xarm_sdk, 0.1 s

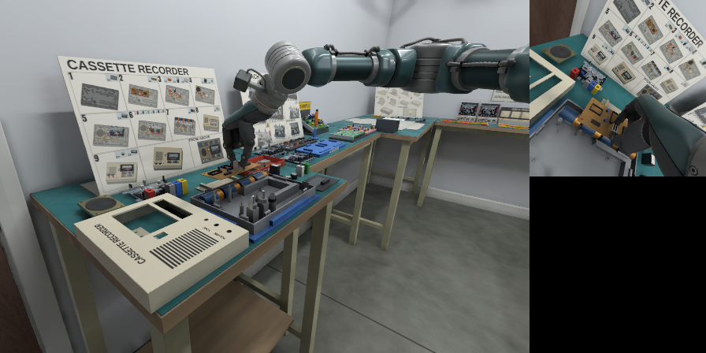R 595 -100 88, 0 1 -100, 100 8 0, 2, tips 15 35 124, 16 60 125, 7 45 63, -10 42 56, -22 41 51. Base. Camera 180 279 253, 62 -70 -34, -74 -67 3
arm.set_servo_cartesian([595.2, -99.6, 87.6, 179.7, -0.5, 94.8])
arm.set_gripper_position(22)
arm.move_thumb(15.1, 35.2, 123.7)
arm.move_index(16.2, 60.3, 124.8)
arm.move_middle(6.6, 45.1, 62.8)
arm.move_ring(-10.1, 41.7, 56.3)
arm.move_little(-21.5, 41.0, 51.2)
base.move(0.0, 0.0, 0.0)

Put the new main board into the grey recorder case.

arm.set_servo_cartesian([549.5, -89.2, 87.2, 180.1, -0.5, 94.8])
arm.set_gripper_position(0)
arm.move_thumb(16.0, 44.7, 120.6)
arm.move_index(17.5, 50.8, 121.7)
arm.move_middle(6.6, 45.4, 63.0)
arm.move_ring(-10.1, 43.7, 55.3)
arm.move_little(-21.5, 42.0, 51.2)
